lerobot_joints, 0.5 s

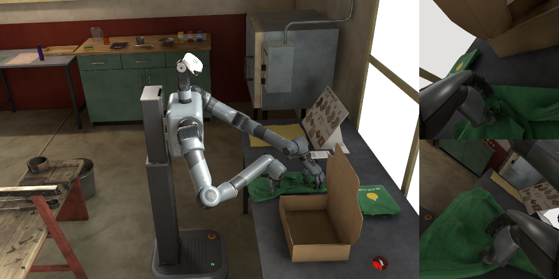R joints 10 47 -21 117 75 -74 -43, 468 -167 18, 0 3 -100, 18 98 2, 41, tips 17 18 124, 26 76 125, 6 76 125, -15 76 121. L joints 63 2 -55 49 48 -49 7, 673 -144 22, 0 0 -100, -68 73 0, 40, tips 17 -19 123, 26 -75 125, 6 -76 125, -15 -76 121. Torso joints 633. Base. Camera 170 -1769 1210, 0 88 -48, 100 -2 -4
{"right_j1.pos": 10.3, "right_j2.pos": 46.8, "right_j3.pos": -20.7, "right_j4.pos": 117.2, "right_j5.pos": 74.9, "right_j6.pos": -74.1, "right_j7.pos": -42.8, "right_grip.pos": 43, "right_thumb_x.pos": 16.9, "right_thumb_y.pos": 18.4, "right_thumb_z.pos": 123.8, "right_index_x.pos": 26.1, "right_index_y.pos": 75.6, "right_index_z.pos": 124.8, "right_middle_x.pos": 5.6, "right_middle_y.pos": 76.1, "right_middle_z.pos": 124.6, "right_ring_x.pos": -15.1, "right_ring_y.pos": 75.6, "right_ring_z.pos": 121.1, "left_j1.pos": 62.5, "left_j2.pos": 2.0, "left_j3.pos": -54.9, "left_j4.pos": 49.3, "left_j5.pos": 48.4, "left_j6.pos": -49.5, "left_j7.pos": 6.6, "left_grip.pos": 42, "left_thumb_x.pos": 17.4, "left_thumb_y.pos": -18.8, "left_thumb_z.pos": 123.3, "left_index_x.pos": 26.1, "left_index_y.pos": -75.5, "left_index_z.pos": 124.7, "left_middle_x.pos": 5.6, "left_middle_y.pos": -76.0, "left_middle_z.pos": 124.6, "left_ring_x.pos": -15.1, "left_ring_y.pos": -75.6, "left_ring_z.pos": 121.3, "t1.pos": 632.7, "forward.pos": 0.0, "left.pos": 0.0, "turn_left.pos": 0.0}

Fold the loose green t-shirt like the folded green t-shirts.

{"right_j1.pos": 10.2, "right_j2.pos": 47.0, "right_j3.pos": -20.1, "right_j4.pos": 116.1, "right_j5.pos": 75.8, "right_j6.pos": -74.1, "right_j7.pos": -44.2, "right_grip.pos": 46, "right_thumb_x.pos": 15.9, "right_thumb_y.pos": 15.5, "right_thumb_z.pos": 123.8, "right_index_x.pos": 25.7, "right_index_y.pos": 75.2, "right_index_z.pos": 124.8, "right_middle_x.pos": 5.6, "right_middle_y.pos": 75.7, "right_middle_z.pos": 124.6, "right_ring_x.pos": -14.7, "right_ring_y.pos": 75.7, "right_ring_z.pos": 121.0, "left_j1.pos": 63.9, "left_j2.pos": 0.0, "left_j3.pos": -55.0, "left_j4.pos": 45.6, "left_j5.pos": 49.3, "left_j6.pos": -48.1, "left_j7.pos": 5.6, "left_grip.pos": 42, "left_thumb_x.pos": 16.4, "left_thumb_y.pos": -19.3, "left_thumb_z.pos": 123.3, "left_index_x.pos": 25.7, "left_index_y.pos": -75.6, "left_index_z.pos": 124.7, "left_middle_x.pos": 5.6, "left_middle_y.pos": -76.1, "left_middle_z.pos": 124.6, "left_ring_x.pos": -14.7, "left_ring_y.pos": -75.8, "left_ring_z.pos": 121.3, "t1.pos": 632.5, "forward.pos": -0.2, "left.pos": 0.0, "turn_left.pos": 0.0}
